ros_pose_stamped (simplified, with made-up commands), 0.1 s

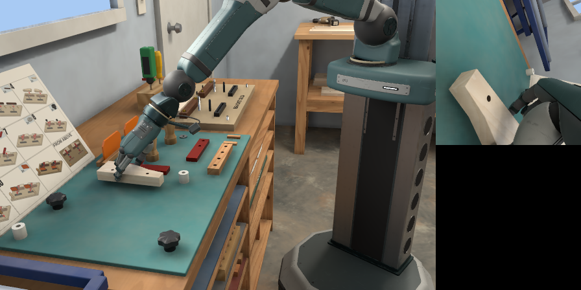R 758 -251 841, 11 -47 -88, 97 24 0, 30, tips 15 15 124, 16 78 125, 6 44 67. Base. Camera 1238 547 1284, -65 -66 -39, -70 71 -3
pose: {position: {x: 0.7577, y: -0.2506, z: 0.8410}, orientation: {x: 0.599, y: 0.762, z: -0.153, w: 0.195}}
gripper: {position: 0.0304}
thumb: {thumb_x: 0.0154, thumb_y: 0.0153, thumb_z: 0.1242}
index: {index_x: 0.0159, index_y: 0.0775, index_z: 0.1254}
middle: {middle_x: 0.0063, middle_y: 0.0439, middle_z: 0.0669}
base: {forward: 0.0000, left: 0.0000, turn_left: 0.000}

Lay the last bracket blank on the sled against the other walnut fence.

pose: {position: {x: 0.7556, y: -0.2522, z: 0.8863}, orientation: {x: 0.600, y: 0.760, z: -0.153, w: 0.195}}
gripper: {position: 0.0154}
thumb: {thumb_x: 0.0171, thumb_y: 0.0425, thumb_z: 0.1181}
index: {index_x: 0.0184, index_y: 0.0507, index_z: 0.1185}
middle: {middle_x: 0.0063, middle_y: 0.0439, middle_z: 0.0642}
